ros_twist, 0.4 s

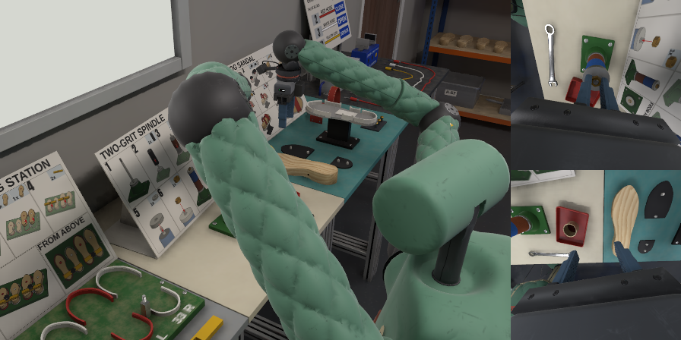R 497 -625 1077, 0 0 -100, 0 -100 0, 66. L 565 -389 1029, 0 0 -100, 96 -28 0, 16. Camera 144 668 1681, 28 -82 -50, -94 -33 1

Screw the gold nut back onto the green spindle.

right_twist: {linear: {x: 0.000, y: 0.000, z: 0.000}, angular: {x: 0.00, y: 0.00, z: 0.00}}
right_gripper: {position: 0.066}
left_twist: {linear: {x: 0.000, y: 0.000, z: 0.000}, angular: {x: 0.00, y: 0.00, z: -1.04}}
left_gripper: {position: 0.009}
